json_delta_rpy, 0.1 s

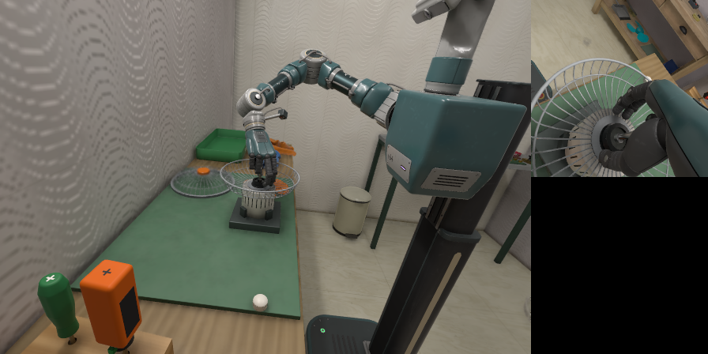R 441 -55 154, 0 0 -100, -44 90 0, 51, tips 17 13 125, 24 79 126, 6 80 125, -10 40 65, -21 39 57. Base. Camera 420 621 464, 2 -91 -42, -99 -6 8

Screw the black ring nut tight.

{"arm": {"position": {"x": 0.6, "y": -0.2, "z": 5.7}, "grip": 0.61, "thumb": {"thumb_x": 4.5, "thumb_y": 9.7, "thumb_z": 1.6}}}
